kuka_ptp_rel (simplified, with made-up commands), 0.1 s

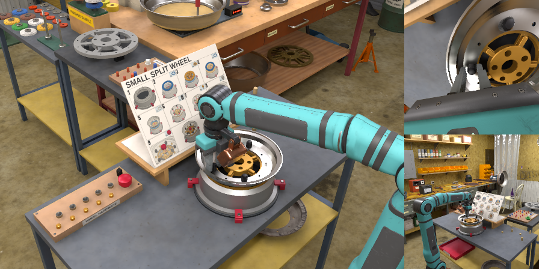R joints -27 -10 109 0 81 -163, 498 220 105, 0 0 -100, 17 -99 0, 25. Base. Camera -378 736 986, 70 -38 -60, -46 -89 2

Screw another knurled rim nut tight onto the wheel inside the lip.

GRIP(11.0)
